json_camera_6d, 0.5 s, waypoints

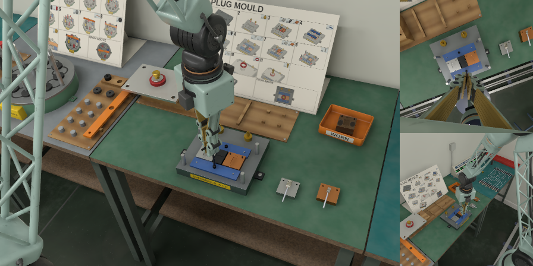R 28 33 1032, 9 69 72, 57 55 -61, 3. Base. Camera 1672, -9 -69 -72
{"arm": {"position": [0.028, 0.033, 1.032], "rotation": [0.817, -0.462, 0.345, 0.569, 0.553, -0.608], "gripper": 0.003}, "base": [0.000, 0.000, 0.000]}

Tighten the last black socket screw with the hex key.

{"arm": {"position": [0.027, 0.032, 1.034], "rotation": [0.993, -0.120, -0.005, 0.082, 0.711, -0.699], "gripper": 0.000}, "base": [0.000, 0.000, 0.000]}
